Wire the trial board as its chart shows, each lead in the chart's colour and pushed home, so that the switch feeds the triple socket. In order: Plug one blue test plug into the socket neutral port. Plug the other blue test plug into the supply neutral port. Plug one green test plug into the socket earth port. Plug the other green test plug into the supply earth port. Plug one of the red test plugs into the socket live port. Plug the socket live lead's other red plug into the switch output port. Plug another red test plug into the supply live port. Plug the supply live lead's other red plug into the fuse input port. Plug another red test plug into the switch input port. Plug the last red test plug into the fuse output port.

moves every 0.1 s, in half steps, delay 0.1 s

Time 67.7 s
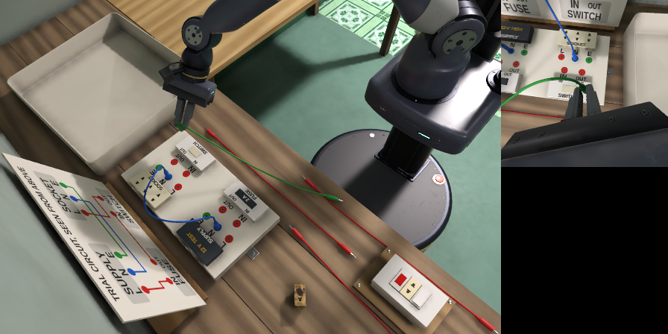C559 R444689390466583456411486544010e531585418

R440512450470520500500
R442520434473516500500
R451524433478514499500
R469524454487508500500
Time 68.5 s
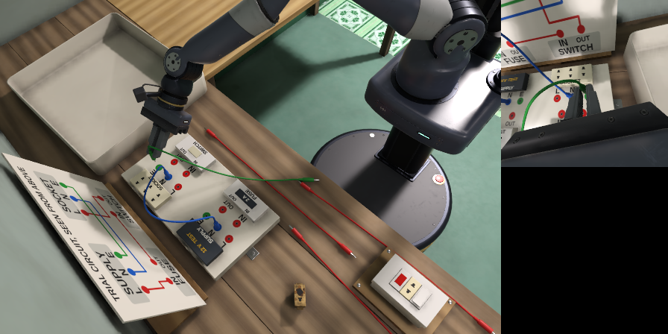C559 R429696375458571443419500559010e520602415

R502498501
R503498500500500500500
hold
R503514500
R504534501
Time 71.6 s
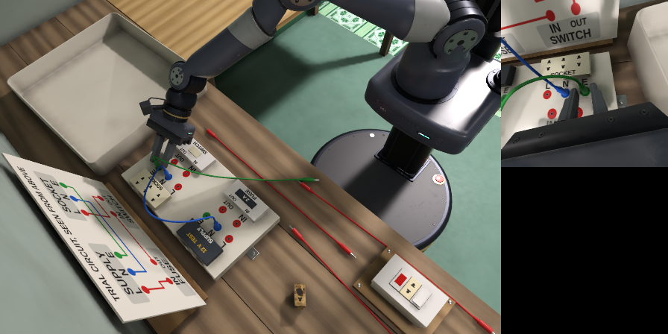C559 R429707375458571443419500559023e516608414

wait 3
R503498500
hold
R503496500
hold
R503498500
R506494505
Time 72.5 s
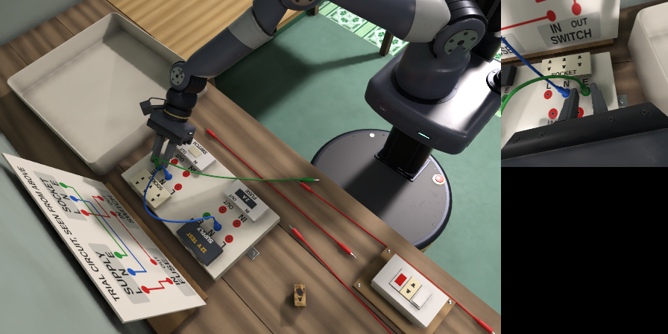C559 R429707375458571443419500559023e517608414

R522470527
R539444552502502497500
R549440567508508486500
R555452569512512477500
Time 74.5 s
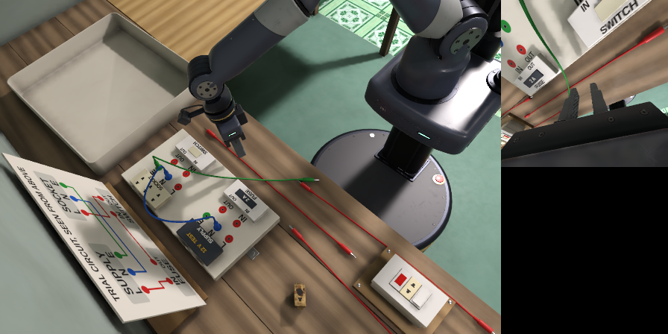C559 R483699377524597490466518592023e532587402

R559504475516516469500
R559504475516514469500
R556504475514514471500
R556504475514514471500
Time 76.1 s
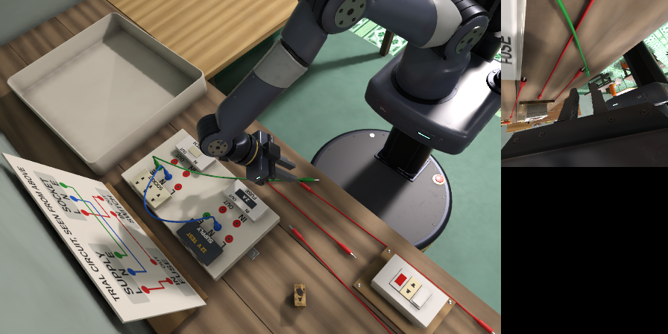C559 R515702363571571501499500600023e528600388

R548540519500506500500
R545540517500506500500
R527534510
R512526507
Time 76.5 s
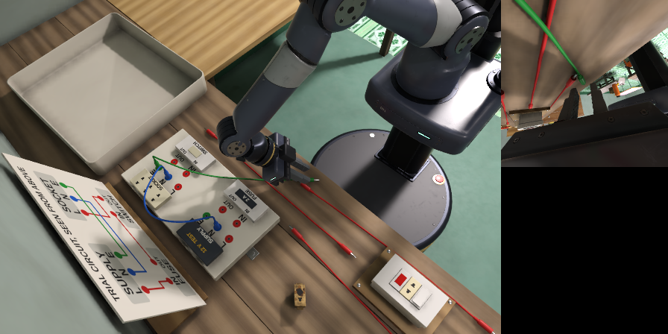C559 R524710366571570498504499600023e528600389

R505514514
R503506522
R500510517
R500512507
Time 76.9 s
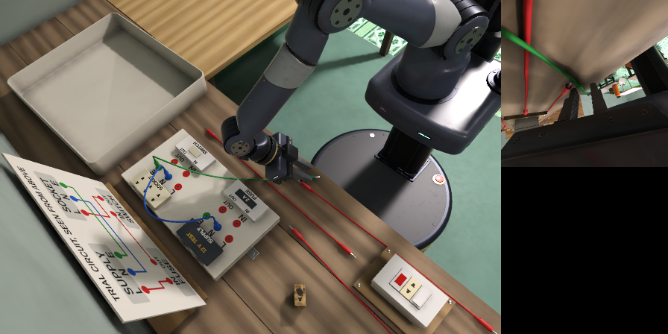C559 R525713369571571498504500600023e527601389

R502508501
hold
R502502501499500502477
hold
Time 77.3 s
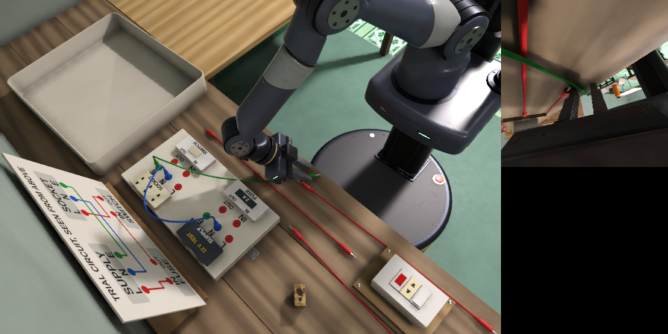C559 R525715369571571497504500600023e526602390

hold
hold
hold
R501502498
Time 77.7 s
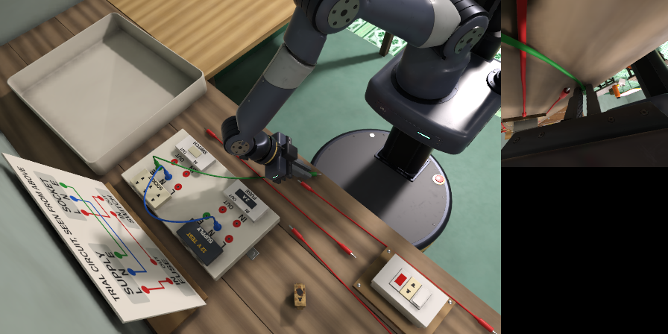C559 R525715370571571497504500600010e526602390

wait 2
R501500498500502500514
R498494496
R480472490
R459448481
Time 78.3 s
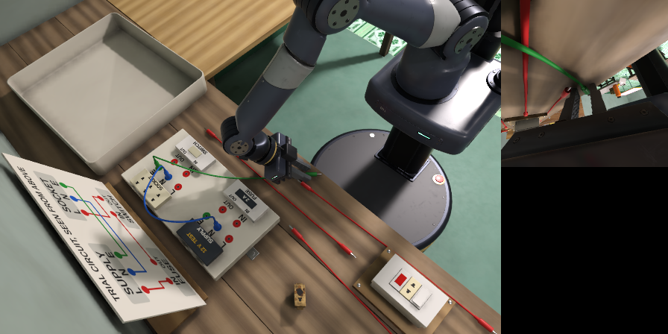C559 R524714369571570497505500600024e526602390

R450438480
R453440479
R471462488
R491486496
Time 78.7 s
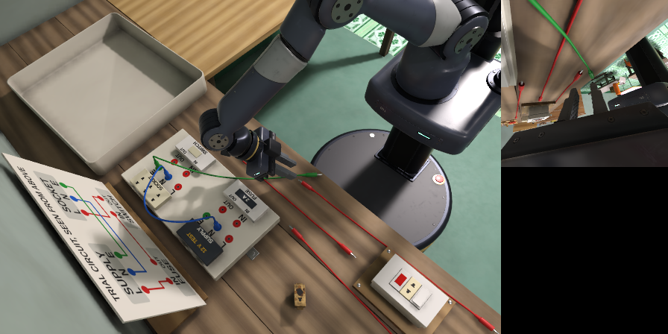C559 R513701364570571497505500600024e527599390

hold
hold
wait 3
R500500503
hold
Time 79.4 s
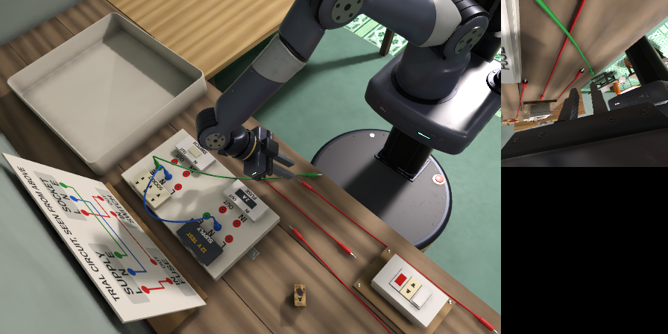C559 R513701364571571497505500600024e527599390

hold
hold
R524516508500496500500
R546532515
R556538519500494500500
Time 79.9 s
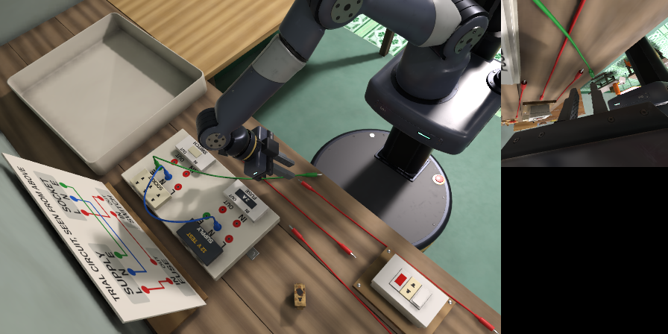C559 R515703365571571498504500600024e527599390

R551538519
R539534515500496500500
R524530511
R511524506
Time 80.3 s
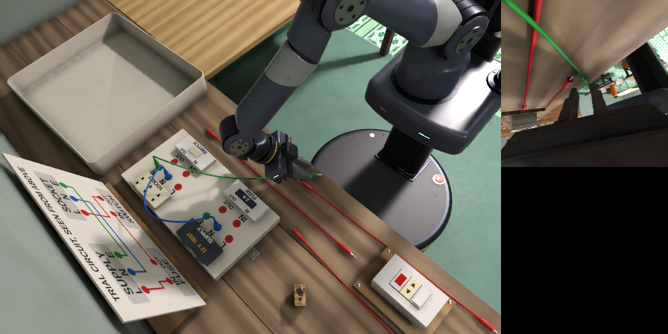C559 R525711368571570500500500600024e528599389

R506518502
R502510501
hold
R502502501499500502477
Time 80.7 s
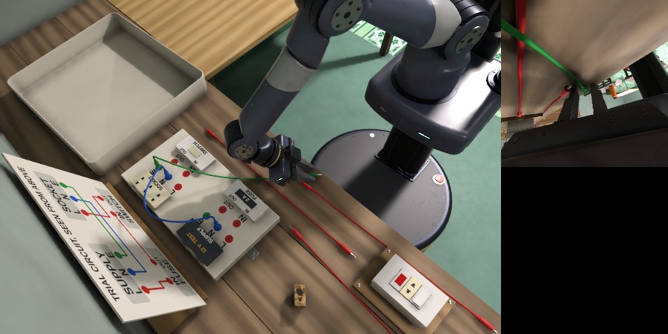C559 R527715369571570500500500600023e527602388

hold
hold
R501502498500500500500
hold
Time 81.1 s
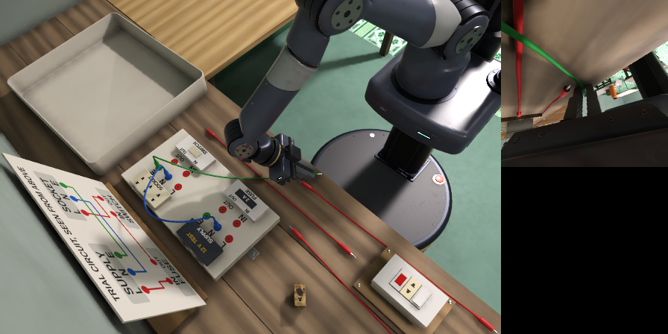C559 R526715369571571500500500600010e527601388

hold
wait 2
R497474498496498505500
R488448496494494511500
R477444498488488519500
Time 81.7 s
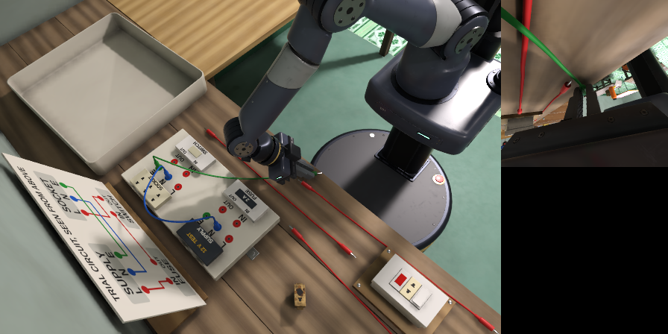C559 R526711369569572500498501600009e528600389

R467458497485484524500
R461464495482484527500
R459466494482484527500
R459466494483482530500
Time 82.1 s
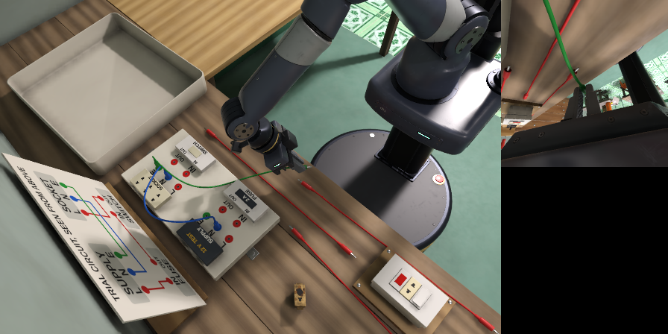C559 R518702368555583498486511598009e534589391

R461468495483482530500
R459470494483482530500
R458476493482484527500
R456484492482484527500
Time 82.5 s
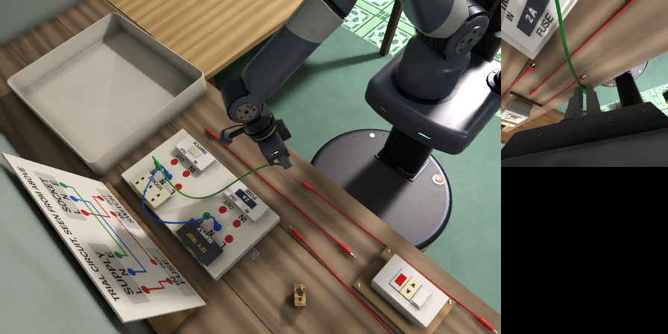C559 R509695366536593493470519593009e541581395

R456490492481482528500
R456492492483482530500
R456492492483484530500
R454492491481484528500
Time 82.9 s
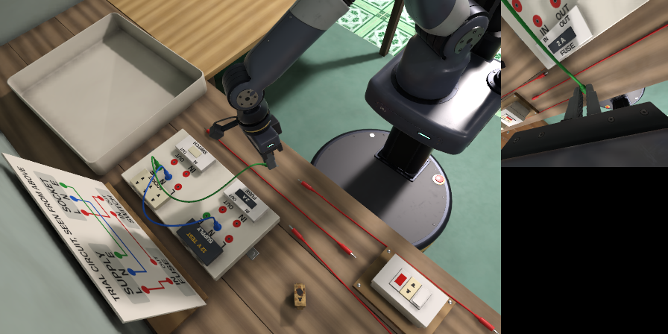C559 R499693364518597484453523586009e544577398

R453492492482482527500
R453492492484482528500
R454492491483484530500
R457490490481484528500
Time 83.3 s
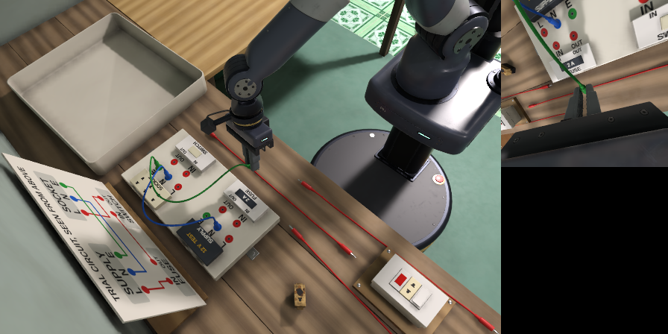C559 R489692362501596473438522575009e545576400

R456490492481482528500
R457490490481482528500
R456490489481482528500
R455492486484484528500
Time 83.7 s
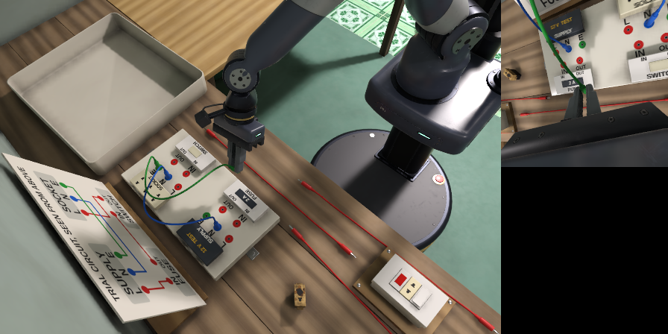C559 R479690360486590459425517564009e544576403

R454494478483484530500
R456502459481482528500
R455512441482482527500
R457520425484484525500
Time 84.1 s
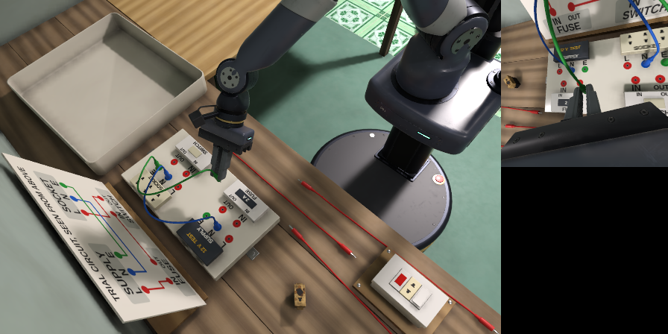C559 R469690353474580445415508552009e540579403

R462524424485486524500
R477522450491492516500
R492516481
R502506497
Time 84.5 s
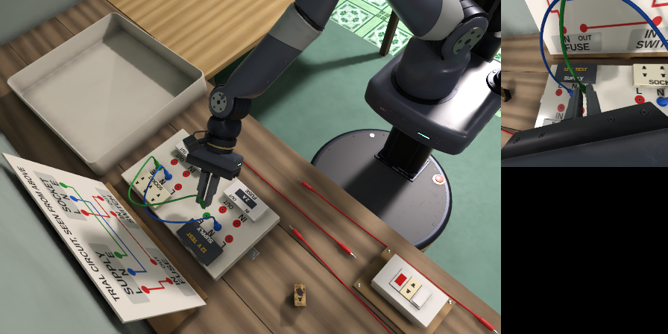C559 R462696341468571437411500545009e532588397

R504502501
hold
hold
R500520500
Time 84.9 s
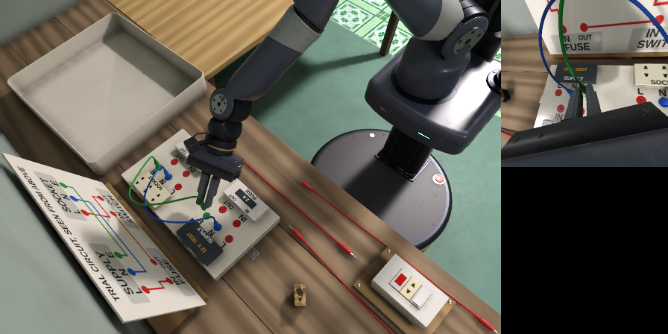C559 R462696341468571437411500545009e532589397

R500538500
R500534500
R502518501
R502512501
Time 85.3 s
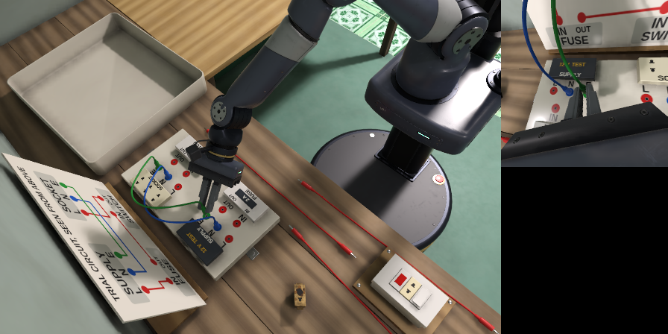C559 R462703340469571437410500545009e529593396

R502512501
hold
R502504501
R502502501500500500500
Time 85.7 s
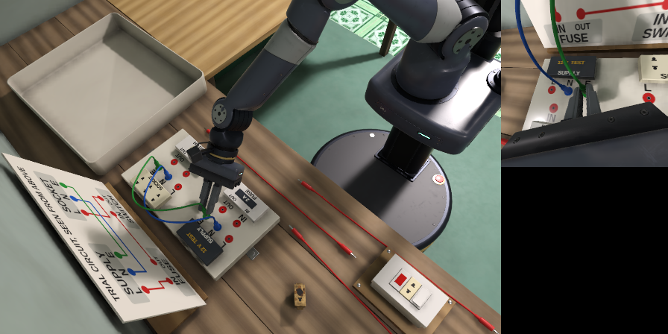C559 R462704340468571437410500545009e528594395

hold
R502502501
hold
R502508501
R502516501
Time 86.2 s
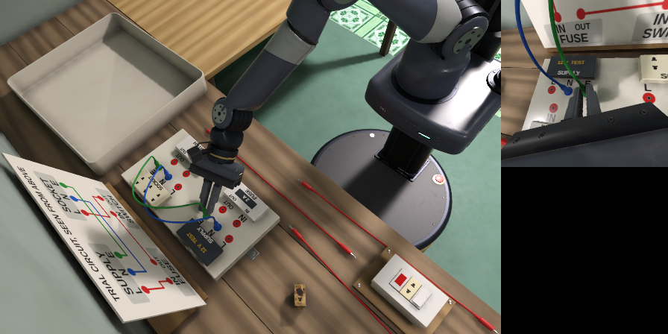C559 R462704340468570437410500545009e528595395

R502522501
R502526501
R500526500
hold
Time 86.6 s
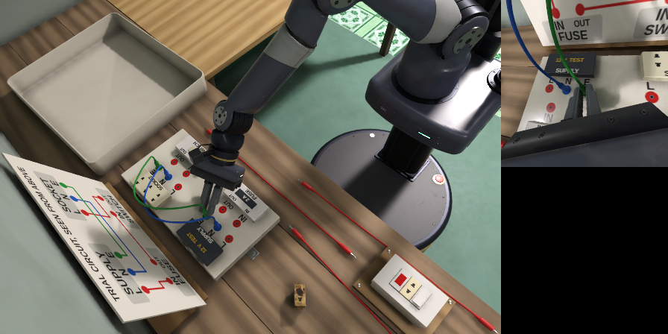C559 R462707340468570436410500544010e527596395

R502518501
hold
hold
R502512501
R502502501
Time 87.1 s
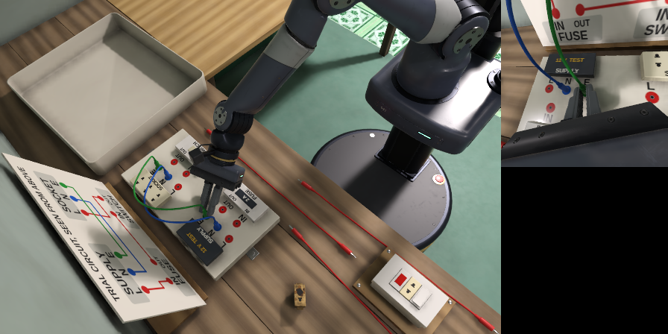C559 R462707340468569435410500544009e527597395

R502496501
hold
hold
R502498501
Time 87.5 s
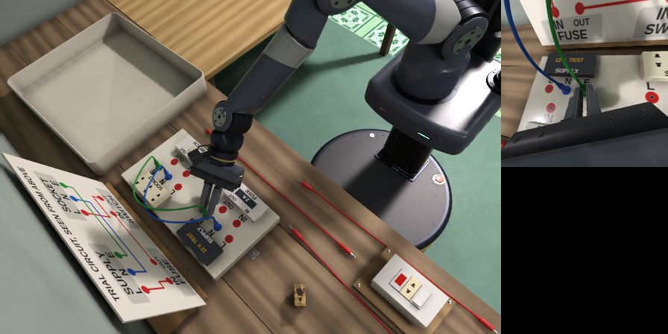C559 R462707340469571437410500544009e527596395

R502500501500500500514
hold
hold
hold
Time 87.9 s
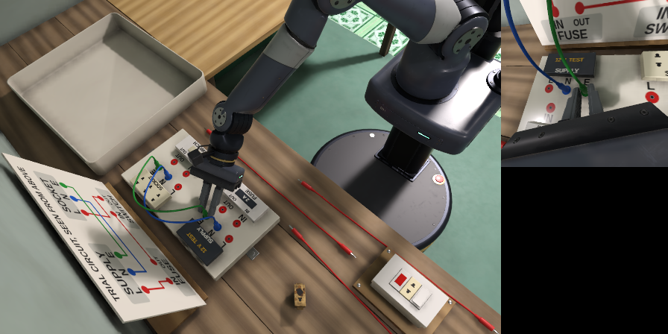C559 R462707340469571437410500544019e527596395

hold
hold
R516468532502498501500
R532440564504496501500
R541436581516492502500
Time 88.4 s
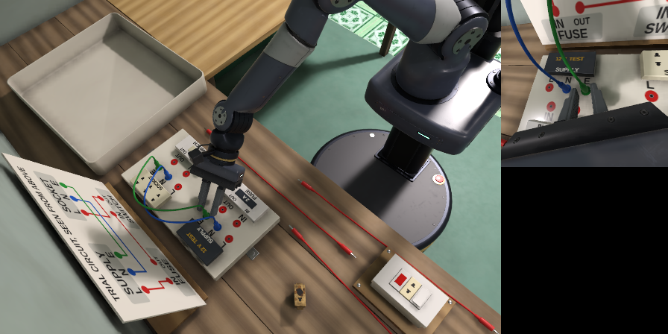C559 R463705342469571437410500544023e528594396

R542456577526486502500
R541470561530484503500
R543482540533482503500
R545494507536482502500
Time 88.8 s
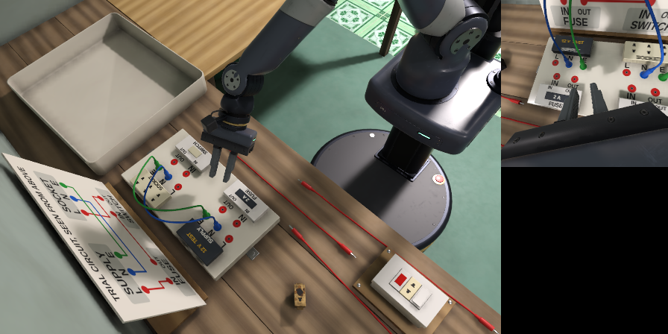C559 R472694358472580446407492536023e538580404

R545504484535482504500
R544510471535482504500
R544510468535482504500
R543508467535482504500
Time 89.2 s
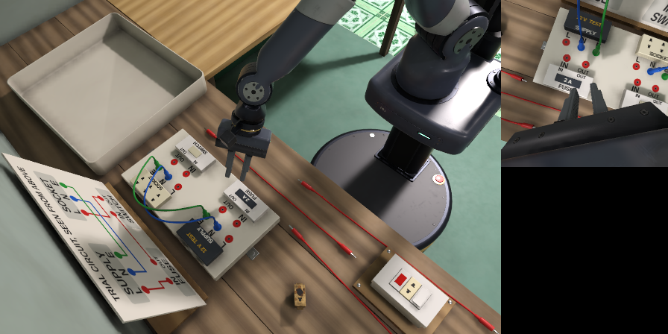C559 R481695356476591465403482519023e545576398

R541508469533482503500
R541508469533482503500
R542508471534484505500
R541508469534484505500
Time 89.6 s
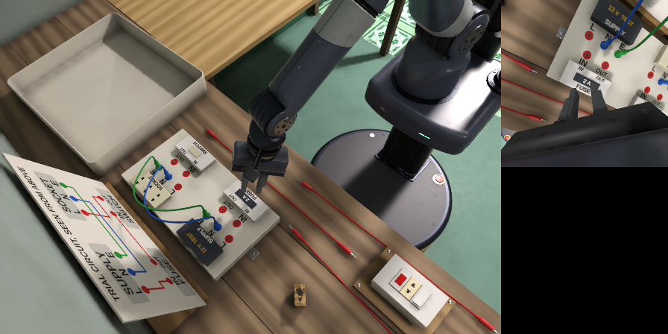C559 R490697349478596485402478501023e550576389

R541508469532482504500
R541506469533482503500
R538504469533482503500
R541506469532482504500
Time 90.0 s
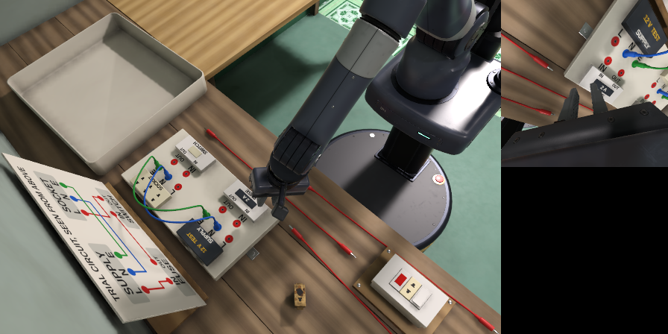C559 R499698342475597506404477482023e555579378

R541506469532482504500
R540504467533484503500
R540504467533484503500
R540504467534482505500
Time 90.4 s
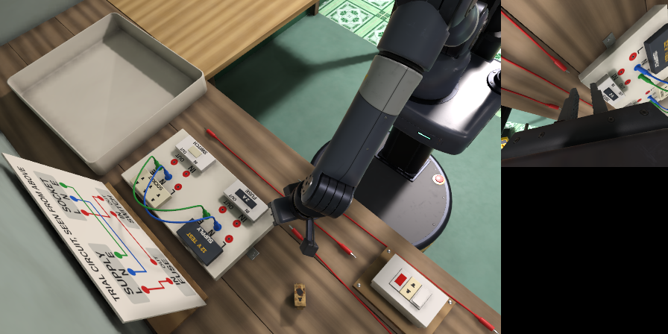C559 R507700334471592527408481464023e559584367

R538504469532482504500
R540504467533482503500
R540502467533482503500
R538502466532482504500
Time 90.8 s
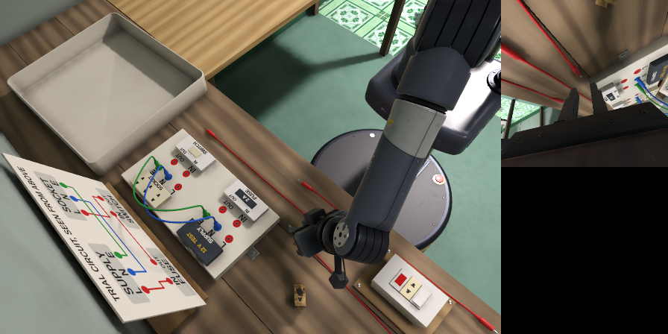C559 R516701327464582544415490449023e565593355

R536502469529484504500
R522500484518490503500
R508498496507496500500
hold
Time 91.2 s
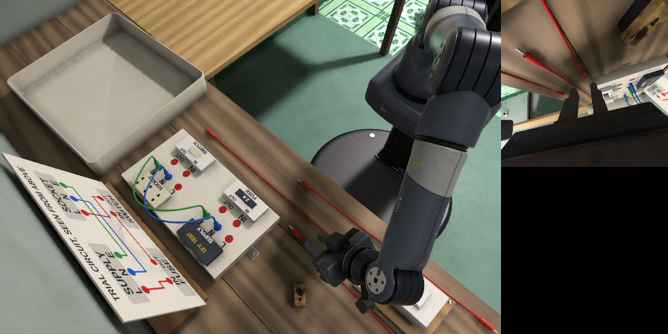C559 R523701320456571555421499438023e571602347

hold
hold
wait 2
R498498503
hold
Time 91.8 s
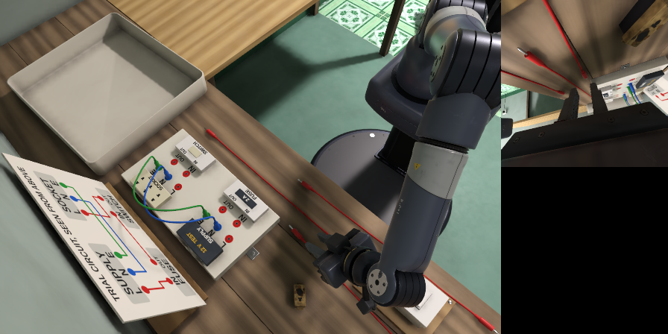C559 R523701320456571556421500438023e571602347

hold
hold
R487516520
R473534535500498500500
R467540543
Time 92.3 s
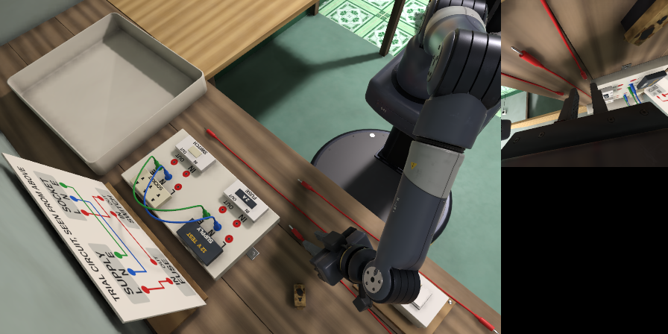C559 R521704323456571556421500438023e570602347

R470538540500496500500
R478534529
R488526516
R496522509
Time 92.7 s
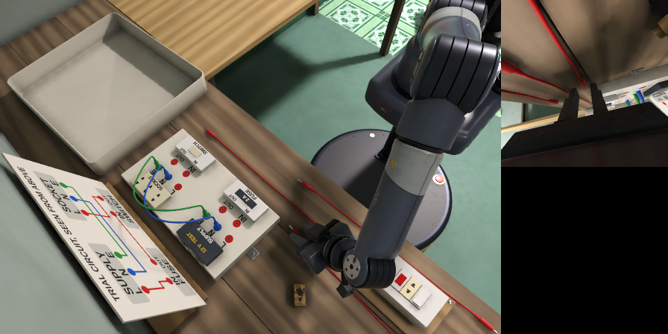C559 R515712330455571555423501437023e565605347

R499516504
R500510503
hold
hold
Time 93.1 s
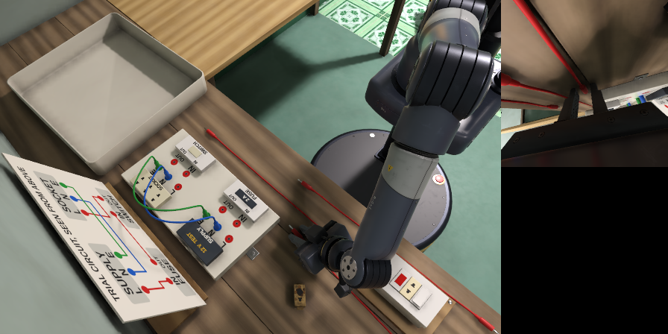C559 R515715330455571555423500437023e564607347

R500500503499500502477
hold
hold
hold
hold
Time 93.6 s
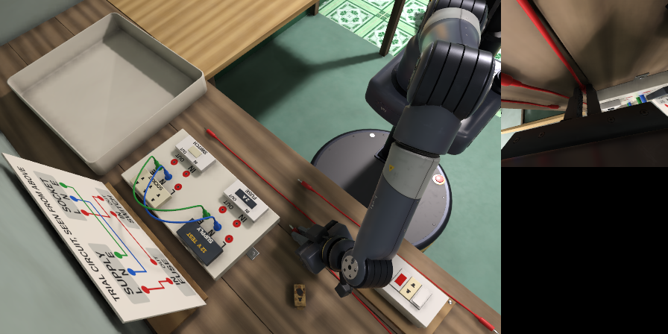C559 R515715330455570555423500437010e564607347

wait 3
R492470507496502499500
R486442512488506499500
R477432520478512499500
R470442530473518500500
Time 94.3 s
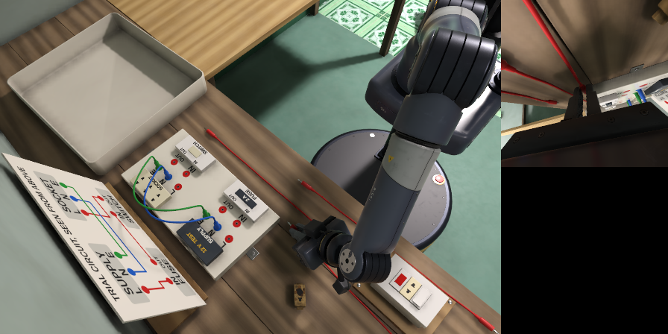C559 R513709331456573553421498438010e564601350

R463450532468520499500
R463456532468520499500
R462462534468520499500
R461472535468518499500
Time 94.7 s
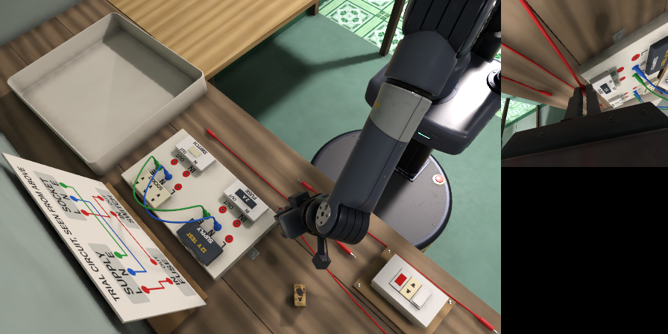C559 R506698337463584541414486452010e560587363

R458482536468518499500
R458490536468520499500
R456494535468520499500
R456496535467520500500
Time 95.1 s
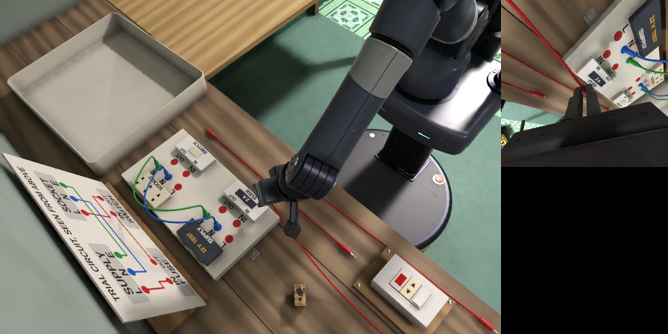C559 R497694344469592525408477469010e556580375

R456494535467520500500
R456494535468518499500
R456494535468518499500
R456494535467520500500
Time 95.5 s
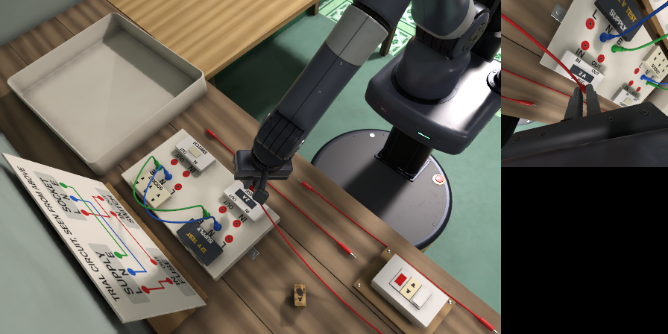C559 R487693352472596507404473489010e552577385

R455492536466520499500
R455492533468518499500
R453492535468520499500
R453492535467520500500
